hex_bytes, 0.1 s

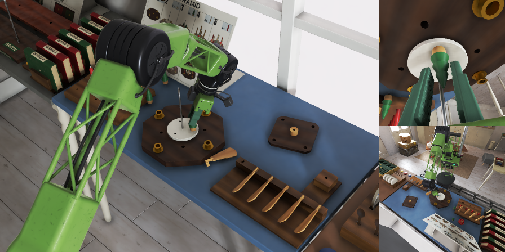R -65 1117 1214, -38 92 -3, 4 -1 -100, 25. Base. Camera 1950, -4 68 73, 100 6 0

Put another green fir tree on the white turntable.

7FF7F8773800800800C23800800800
